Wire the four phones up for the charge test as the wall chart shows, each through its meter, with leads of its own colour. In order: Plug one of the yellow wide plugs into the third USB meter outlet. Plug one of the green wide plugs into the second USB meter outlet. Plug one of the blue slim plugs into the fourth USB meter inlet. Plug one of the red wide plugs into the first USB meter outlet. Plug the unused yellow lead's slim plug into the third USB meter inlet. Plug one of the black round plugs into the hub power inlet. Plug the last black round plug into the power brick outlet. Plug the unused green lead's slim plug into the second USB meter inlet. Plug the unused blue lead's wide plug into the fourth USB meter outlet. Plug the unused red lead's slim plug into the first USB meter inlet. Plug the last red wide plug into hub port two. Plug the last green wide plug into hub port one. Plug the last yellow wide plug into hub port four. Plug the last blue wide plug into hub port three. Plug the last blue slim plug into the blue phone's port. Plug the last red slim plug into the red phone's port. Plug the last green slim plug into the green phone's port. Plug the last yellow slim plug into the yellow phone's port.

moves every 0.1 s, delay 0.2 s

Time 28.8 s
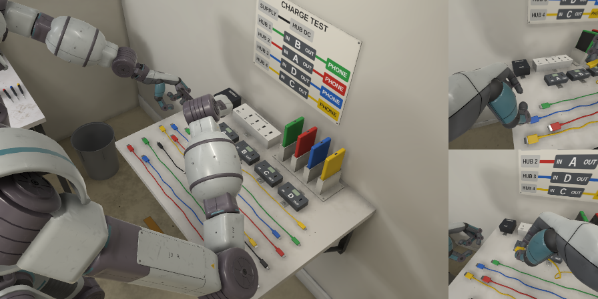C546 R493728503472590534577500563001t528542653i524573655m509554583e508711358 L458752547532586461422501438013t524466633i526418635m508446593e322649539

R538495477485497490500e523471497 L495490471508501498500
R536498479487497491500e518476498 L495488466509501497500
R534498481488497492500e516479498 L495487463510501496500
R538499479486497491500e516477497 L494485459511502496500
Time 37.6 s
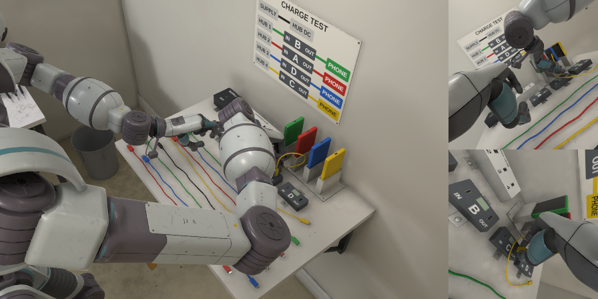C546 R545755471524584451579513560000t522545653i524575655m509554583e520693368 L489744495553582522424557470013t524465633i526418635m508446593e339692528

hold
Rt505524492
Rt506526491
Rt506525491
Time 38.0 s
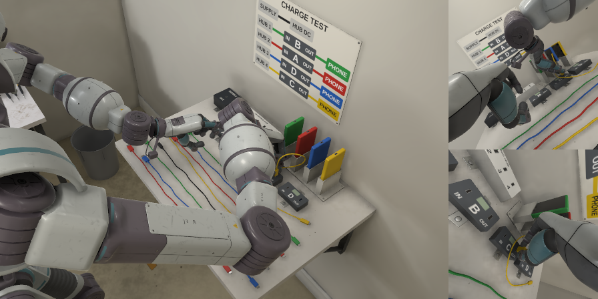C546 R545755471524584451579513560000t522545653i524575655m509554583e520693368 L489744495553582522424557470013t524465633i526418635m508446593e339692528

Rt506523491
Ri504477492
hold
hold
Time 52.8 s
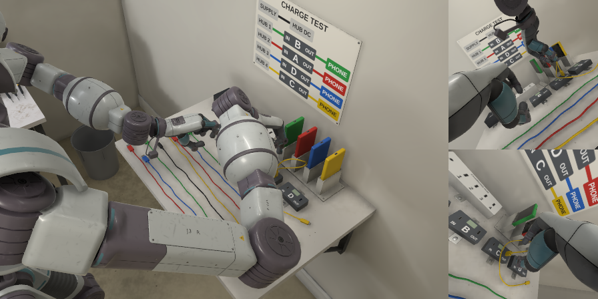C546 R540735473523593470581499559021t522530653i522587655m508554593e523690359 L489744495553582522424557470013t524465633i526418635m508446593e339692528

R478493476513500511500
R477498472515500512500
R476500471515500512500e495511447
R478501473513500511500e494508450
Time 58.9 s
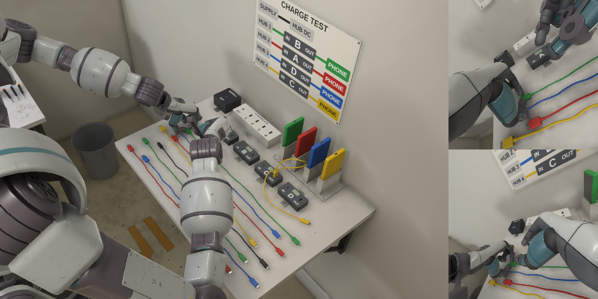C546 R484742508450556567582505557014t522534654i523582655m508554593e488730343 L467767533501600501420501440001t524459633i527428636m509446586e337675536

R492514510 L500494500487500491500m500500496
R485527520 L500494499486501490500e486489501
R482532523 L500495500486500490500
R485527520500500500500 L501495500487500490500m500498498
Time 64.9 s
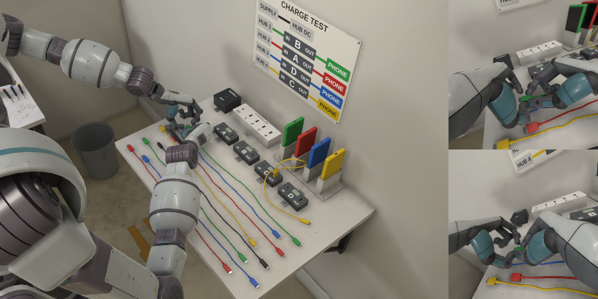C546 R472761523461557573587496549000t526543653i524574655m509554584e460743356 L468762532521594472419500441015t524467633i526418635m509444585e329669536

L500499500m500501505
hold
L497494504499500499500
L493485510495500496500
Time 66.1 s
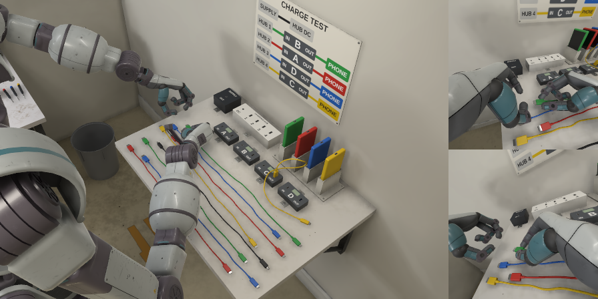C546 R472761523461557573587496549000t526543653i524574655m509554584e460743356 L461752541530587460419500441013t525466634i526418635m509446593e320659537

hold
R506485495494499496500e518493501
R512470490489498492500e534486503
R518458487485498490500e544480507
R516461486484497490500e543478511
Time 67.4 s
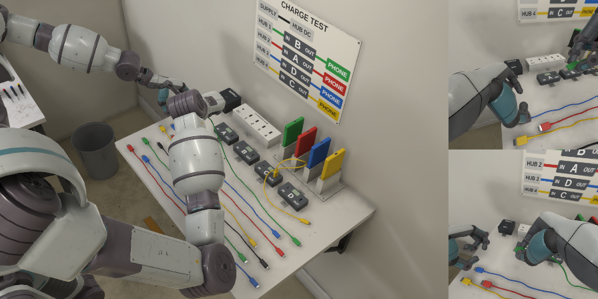C546 R487730510481591536582495558000t527543653i524574655m509554584e493723367 L461752541530587460419500441013t525466634i526418635m509446593e320659537

R538493488483497490500 L493495490504500498500
R539497488483497490500e525470508 L488490480508501497500
R536498489485497491500 L484484473511501496500
R533498490487497491500 L483483470512501495500
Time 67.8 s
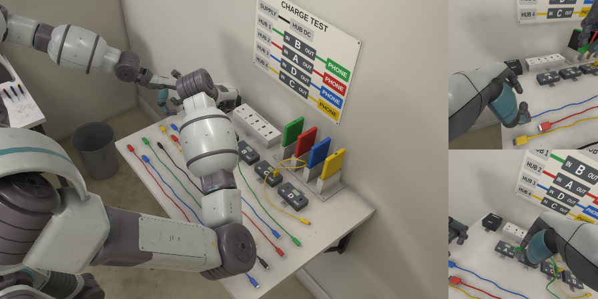C546 R501724504494599514578496562000t527543653i524574655m509554584e504712373 L461752539530587462419502441013t525466634i526418635m509445593e319659536

R531502491487498491500 L481484468513501495500
R531504491486498490500 L481483467515502494500
R529508493485497490500 L484483467516502494500e477496490
R523518494484497490500 L491486471516502493500e487500493
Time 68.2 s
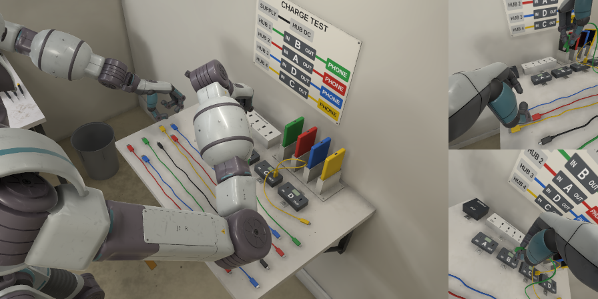C546 R517724498509599492576499565000t527543653i524574655m509554584e512700376 L453745527536591479419519444013t525466634i526418635m509446593e304658530

R516526497484497489500 L503491478516502493500
R508536500484498489500 L517499488516502493500
R502541502486498490500e492499519 L529506497516502494500
R498544503488497491500 L538511503517502494500
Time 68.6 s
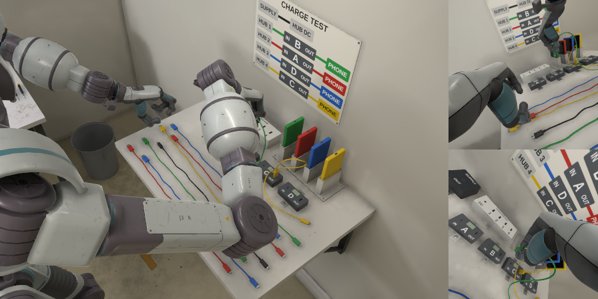C546 R527732495523593470573503568000t527543653i524574655m509554584e513696381 L451739517544590499420539453013t525466634i526418635m509446593e302662528

R499538502491498493500 L539511506516501494500
R498530501495499497500 L534510504513501495500
R499519500 L524507503509501496500
L512503501505500498500
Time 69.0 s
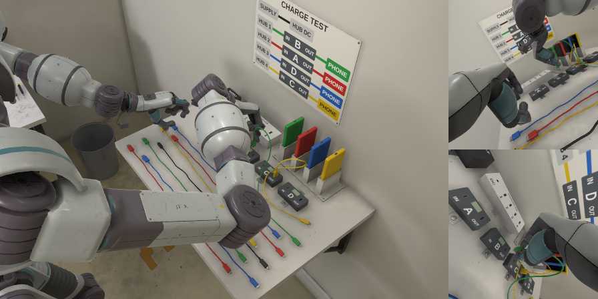C546 R527748495534584457572507569000t527543653i524574655m509554584e509698387 L466743519551584517423554465013t525466634i526418635m509445593e312679526

L503502500502500499500
R500500500
hold
hold
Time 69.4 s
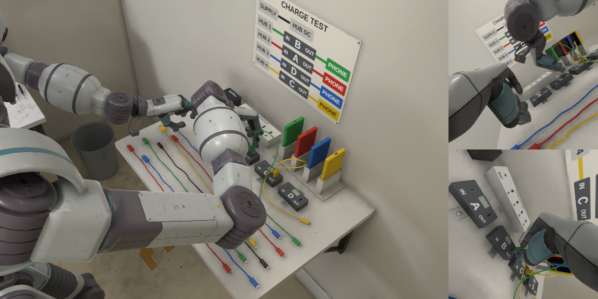C546 R527751495534583457572507569000t527543653i524574655m509554584e508699387 L471744520553582522424558469013t525466634i526418635m509445593e314683525

hold
hold
hold
hold
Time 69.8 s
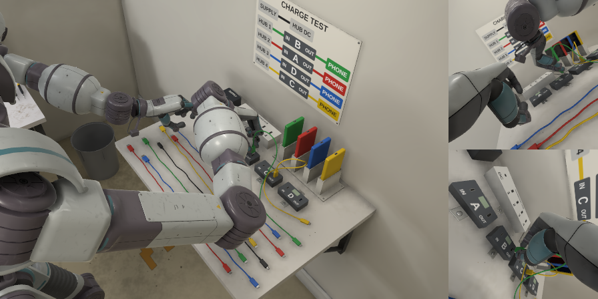C546 R527751495534583457572507569000t527543653i524574655m509554584e508699387 L471744520554581522424558470013t525466634i526418635m509445593e314683525

hold
R501501500501498502500
R501502500502496503500
R502503499
R501504499501499501500
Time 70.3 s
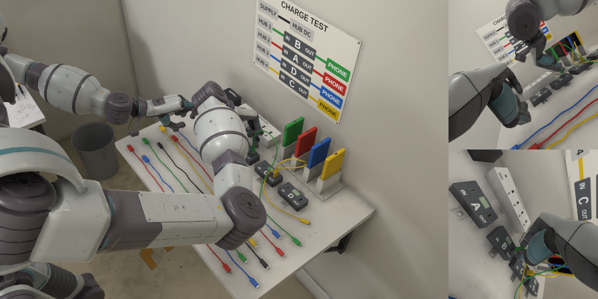C546 R527752495533585459570507571000t527543653i524574655m509554584e509699385 L471744520554581522424558469013t525466634i526418635m509445593e314683525

R500503500
R498502500
R498501499
R498501498
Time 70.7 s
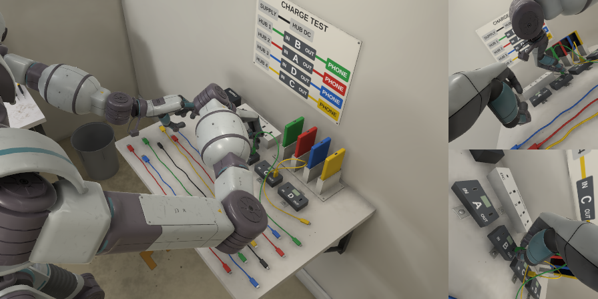C546 R528753495533585459569507572000t527543653i524574655m509554584e509700384 L471744520554581522424558469013t525466634i526418635m509445593e314683525

R498501497
R498501498
R498501499500497500500
R499501499500495500500
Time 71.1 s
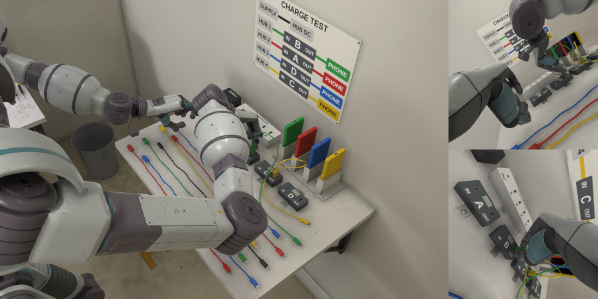C546 R527753494533585460569507572000t527543653i524574655m509554584e509700384 L471744520554581522424558470013t525466634i526418635m509445593e314683525

R501501500500496500500
R502502501500499501500e503497501
R503502503500505501500
R503502502500509500500
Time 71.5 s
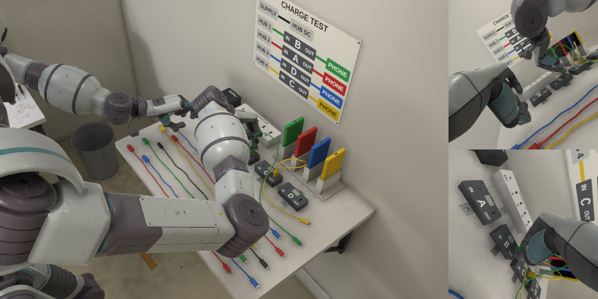C546 R527753494535585462566507575000t527543653i524574655m509554584e509700382 L471744519554581522424558470013t525466634i526418635m509445593e314683525

R501502502500506500500
R499503500499499500500
R500502499
R501502499500498500500
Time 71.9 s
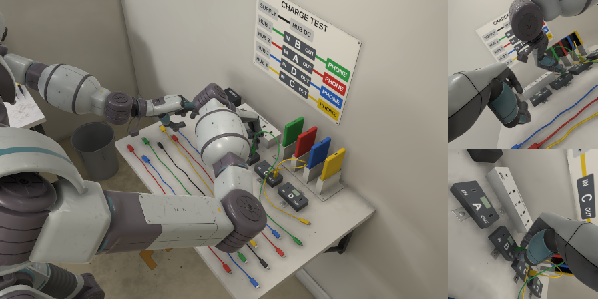C546 R527754495532586459571507570000t526543653i524574655m509554584e508700385 L471744520554581522425558469013t525466634i526418635m509445593e314683525

hold
hold
hold
hold
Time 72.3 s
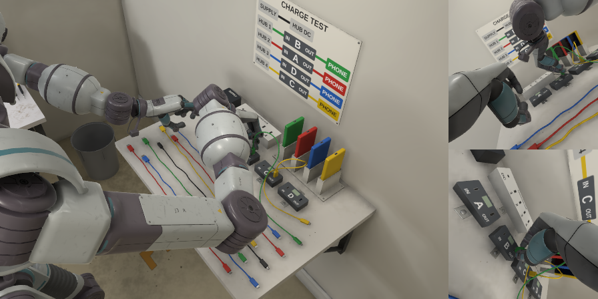C546 R527754495533585460569507572000t526543653i524574655m509554584e509700384 L471744519554581522424558470013t525466634i526418635m509445593e314683525

hold
hold
hold
hold
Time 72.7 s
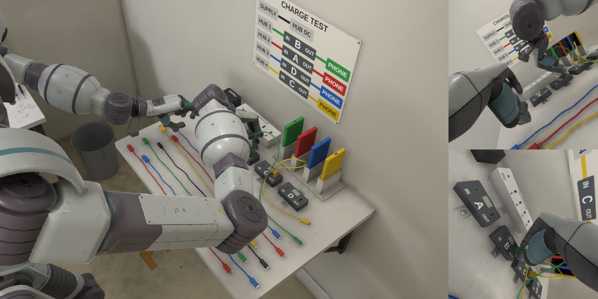C546 R527754495533585460569507572000t526543653i524574655m509554584e509700384 L471744519554581522424558470013t525466634i526418635m509445593e314683525

hold
hold
hold
hold
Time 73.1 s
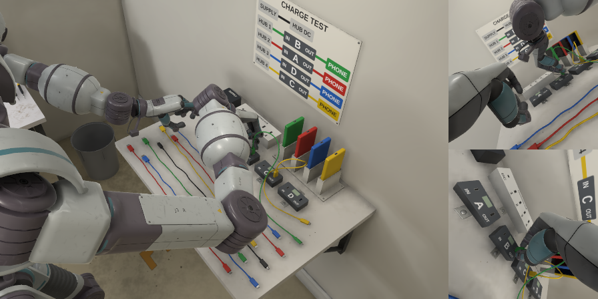C546 R527754495533585460569507572000t526543653i524574655m509554584e509700384 L471744519554581522424558470013t525466634i526418635m509445593e314683525

hold
hold
hold
hold
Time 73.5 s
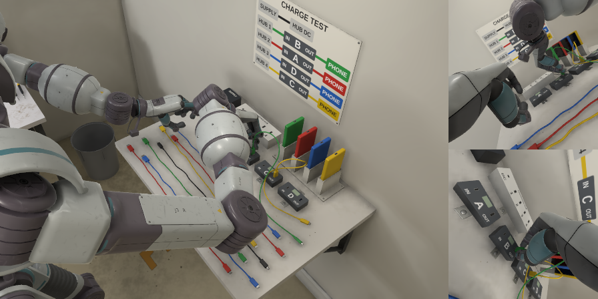C546 R527754495533585460569507572000t526543653i524574655m509554584e509700384 L471744520554581522424558470013t525466634i526418635m509445593e314683525

hold
hold
hold
hold
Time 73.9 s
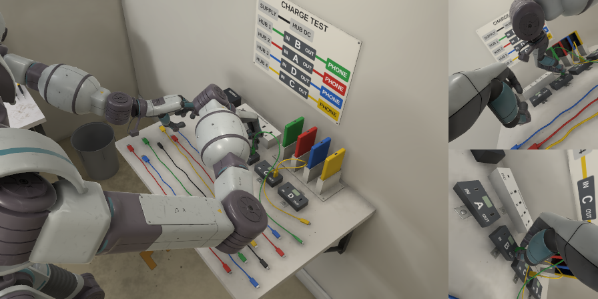C546 R527754495533585460569507572000t526543653i524574655m509554584e509700384 L471744520554581522425558470013t525466634i526418635m509445593e314683525

hold
hold
hold
R501502499500502500500t500519494
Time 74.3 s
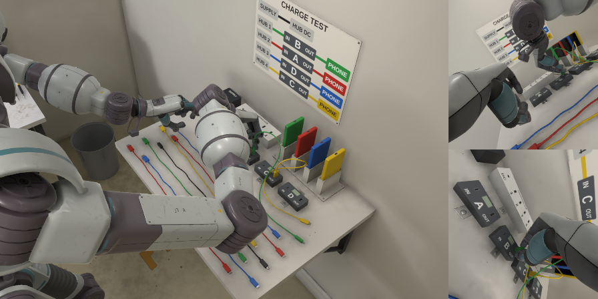C546 R527754495533585460569507572000t526543653i524574655m509554584e509700384 L471744520554581522424558470013t525466634i526418635m509445593e314683525

R501502500500504500500t498519494
R501503500500506500500t498519493
R501504500500508500500
R500504499499508500500
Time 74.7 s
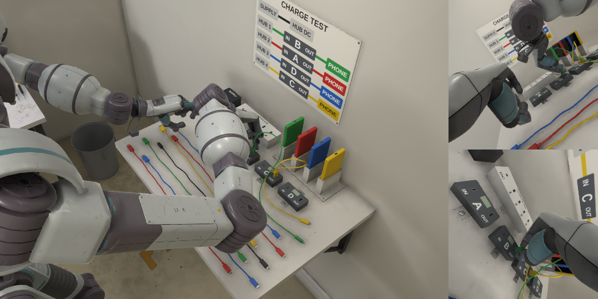C546 R527754495531586458572507569000t523544653i524574655m509554584e508700386 L471744520554581522424558470013t525466634i526418635m509445593e314683525

R498505499499507500500t502519494
hold
R498506499500502500500
hold
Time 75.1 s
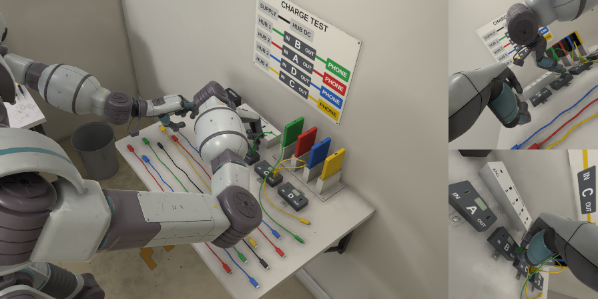C546 R527754495527585456578507562000t522544653i524575655m509554584e506701388 L471744520554581522424558469013t525466634i526418635m509445593e314683525

hold
hold
hold
hold
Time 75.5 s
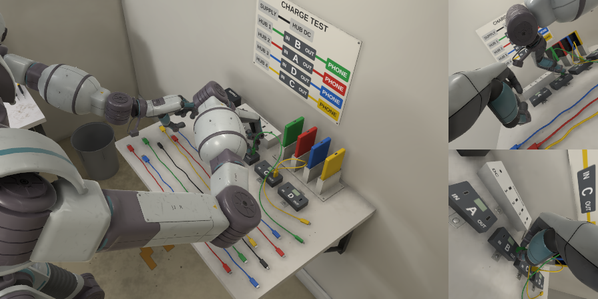C546 R527755495527586456579506561000t522544653i524575655m509554584e505701389 L471744519554581522424558469013t525466634i526418635m509445593e314683525

Rt505524491
Rt505526490
hold
Rt505524491
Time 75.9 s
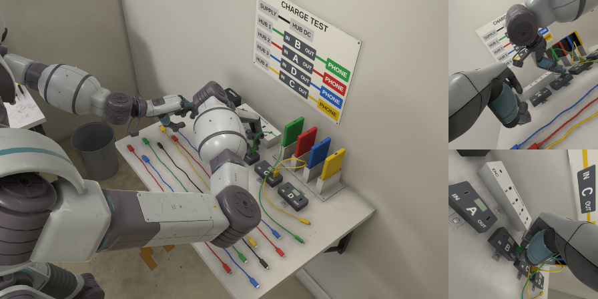C546 R527755495527586456579506561000t523545653i524575655m509554584e505701389 L471744519554581522424558469013t525466634i526418635m509445593e314683525

Ri504478493
hold
hold
hold
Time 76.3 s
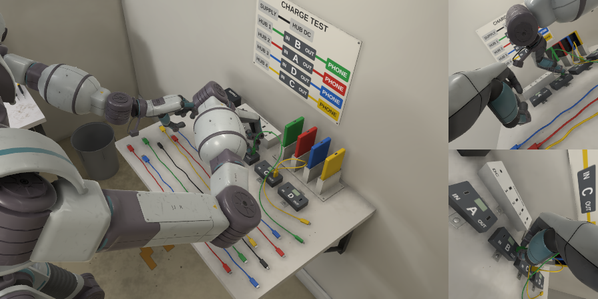C546 R527755495527586456579506561000t523547652i524577655m509554584e505701389 L471744520554581522425558470013t525466634i526418635m509445593e314683525

R499505498
hold
hold
R498505498
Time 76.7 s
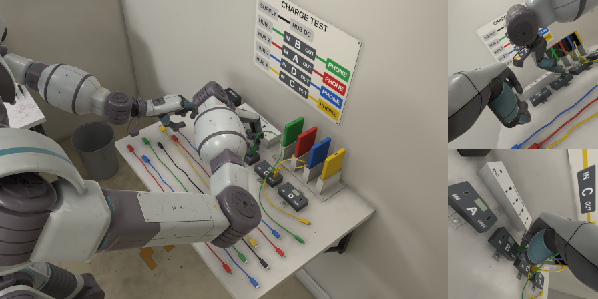C546 R527755495527586456579506561000t523547652i524577656m509554584e505701389 L471744520554581522425558470013t525466634i526418635m509445593e314683525

R498506497
R497507497
R497508497
R497509498
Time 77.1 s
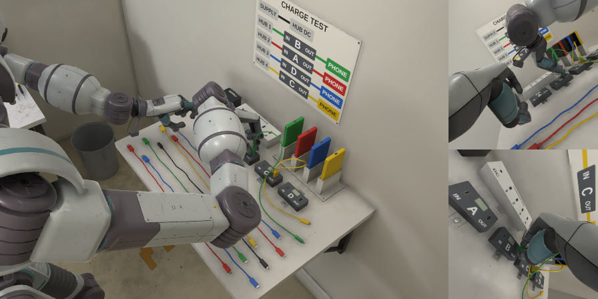C546 R526755495527586456579506561000t523548652i524578656m509554584e505701388 L471744520554581522425558470013t525466634i526418635m509445593e314683525

R498509498
R499507498
R498505498
R498505498
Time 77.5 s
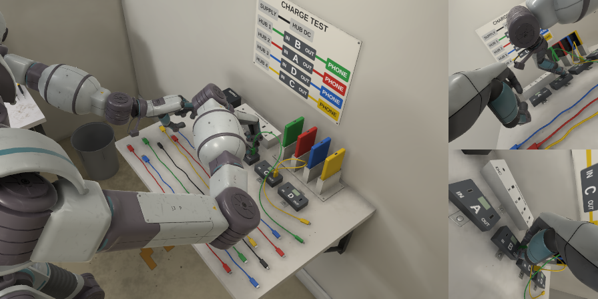C546 R526756495527586456579506561000t525549652i524579656m509554584e505702388 L471744520554581522424558469013t525466634i526418635m509445593e314683525

hold
hold
hold
hold
R499504499t496489501i500497498m500500507
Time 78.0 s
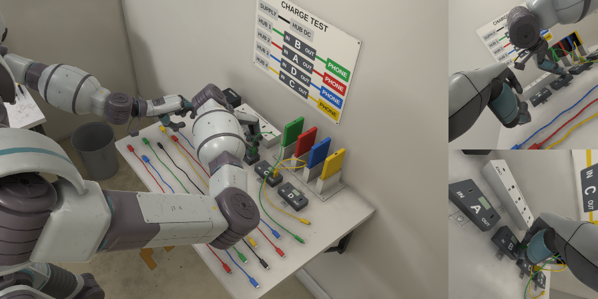C546 R526757495527586456579506561000t525549652i524579656m509554584e505702388 L471744520554581522424558470013t525466634i526418635m509445593e314683525

R500503499t495484501i499499498
R500502499t495483501m500500507
R500499500t499492501
Rt501501500
R500498500t502504500
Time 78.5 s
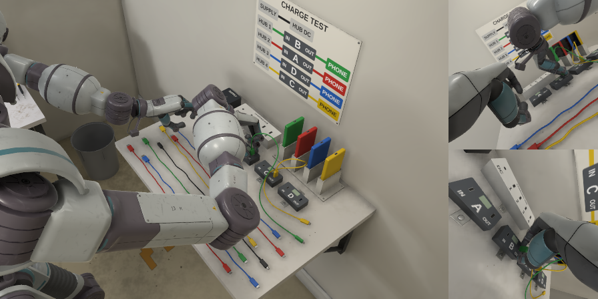C546 R526757494527585456579507561013t520533653i523579655m509554592e505702388 L471744520554581522425558470013t525466634i526418635m509445593e314683525

R501494498504501501500t501504500
R503489497509502502500e508500482
R505488495512502502500
R505488495511501502500i500500501
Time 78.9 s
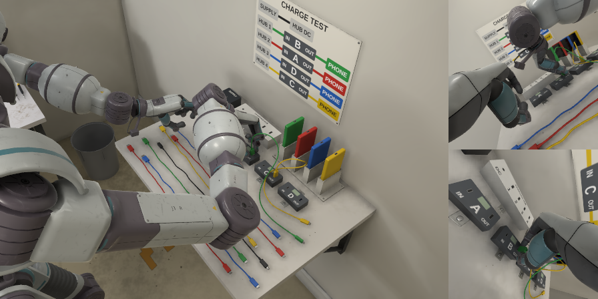C546 R526755494526587459579505561009t521537653i523579654m509554593e506703385 L471744520554581522425558469013t525466634i526418635m509445593e314683525

R502494497507501502500
hold
R500501500
hold
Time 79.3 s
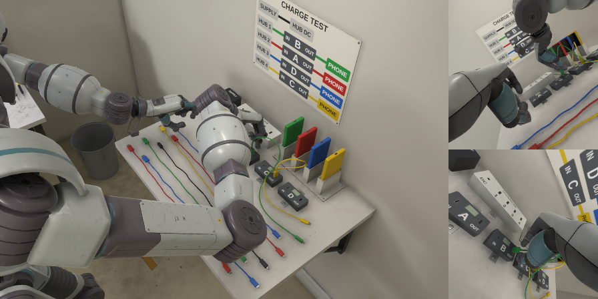C546 R527751493523593470580499560009t521537653i523579655m509554593e508703380 L471744519554581522424558470013t525466634i526418635m509445593e314683525

hold
hold
hold
hold
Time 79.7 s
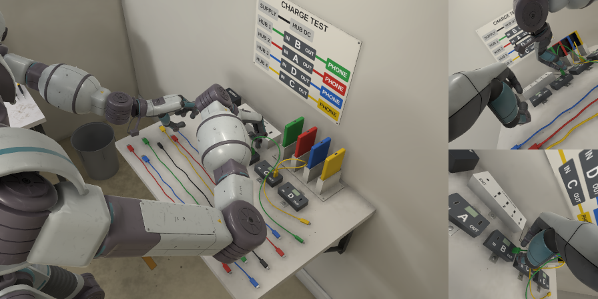C546 R527751494523592470580500560009t521537653i523579655m509554593e508703380 L471744520554581522425558470013t525466634i526418635m509445593e314683525

Rt501505500i503494499
Rt501509499i503492498
Rt501509499i502492498
Rt501510498i502492497
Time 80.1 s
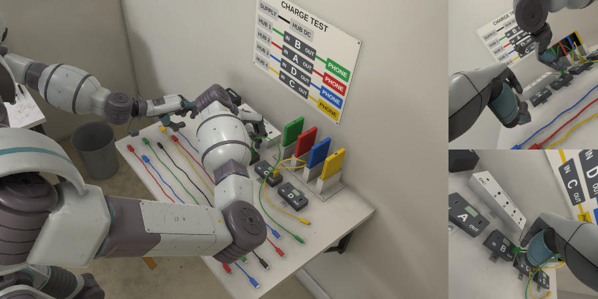C546 R527751493523592470580500560002t522542653i526573654m509554593e508703380 L471744520554581522425558470013t525466634i526418635m509445593e314683525

Rt502510498i502492498
Rt502511497i502492497
Rt502512496
Rt501512496i501492497
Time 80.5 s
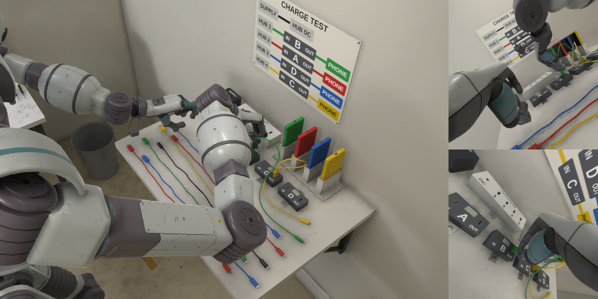C546 R528751493523592470580499559000t523547653i528570654m509554593e508703380 L471744520554581522425558470013t525466634i526418635m509445593e314683525

Ri501492497
Rt501511497
hold
hold
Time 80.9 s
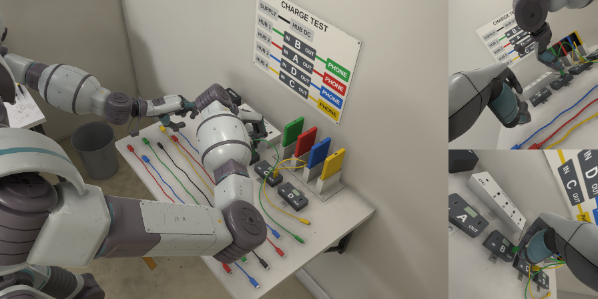C546 R528751494523592470580499559000t524550652i529569653m509554593e508703380 L471744520554581522424558470013t525466634i526418635m509445593e314683525

hold
hold
Rt496486501i494508502
Rt496481501i493512502
Rt496480501i493513503
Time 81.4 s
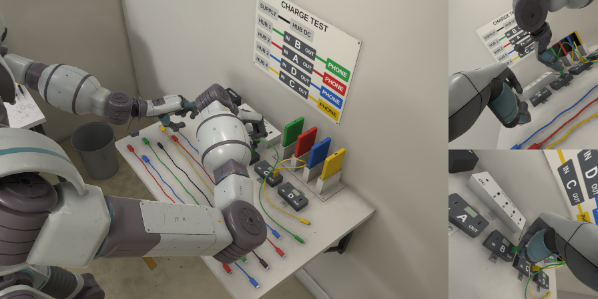C546 R528751494523592470580499559000t524551652i529570653m509554593e508703380 L471744519554581522424558469013t525466634i526418635m509445593e314683525

Rt499494500i496507501
Rt501502500i500499500
hold
R501501501t501503500i501497499
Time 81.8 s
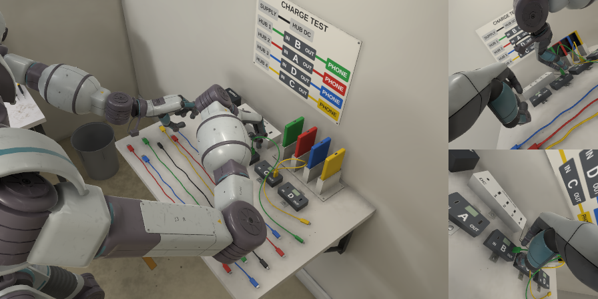C546 R528751493523592470580500560015t520533653i523582656m509554593e508703379 L471744520554581522425558470013t525466634i526418635m509445593e314683525

hold
hold
hold
hold
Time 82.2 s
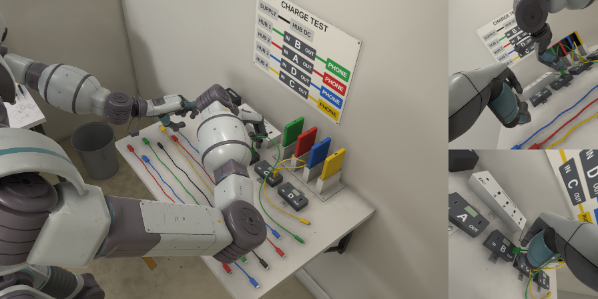C546 R528752494523592470580500560009t521537653i524579655m509554593e508703380 L471744520554581522425558470013t525466634i526418635m509445593e314683525

hold
hold
R500500499
R499500498
R498500498
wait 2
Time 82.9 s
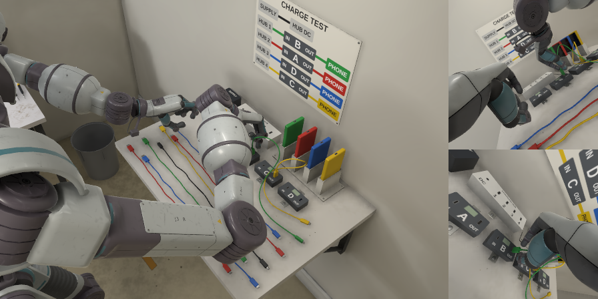C546 R528752493523592470580500560009t521537653i524579655m509554593e508703379 L471744520554581522424558470013t525466634i526418635m509445593e314683525

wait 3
Rt501508500i503492498
hold
Rt501508499i502492498
Rt502510498i502492498
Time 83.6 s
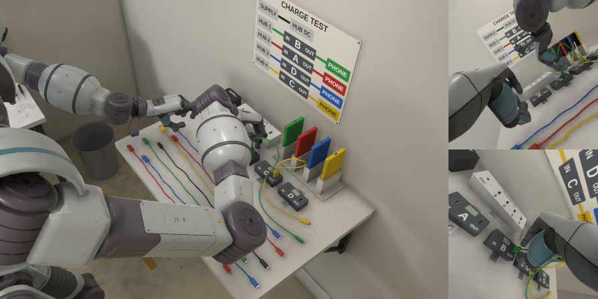C546 R527752493523592470580500560003t522541653i526574654m509554593e508703379 L471744520554581522424558470013t525466634i526418635m509445593e314683525

Rt502512497i502492497
Rt502512496
Rt501513496
hold
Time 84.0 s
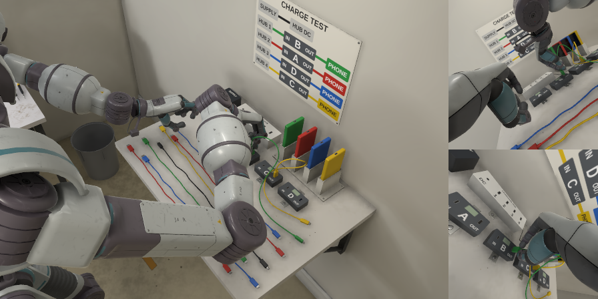C546 R527751493523592470580500559000t523547653i528571653m509554593e508703379 L471744520554581522424558470013t525466634i526418635m509445593e314683525

Rt501509497i500495498
R500502499t502508498i500496499
hold
hold
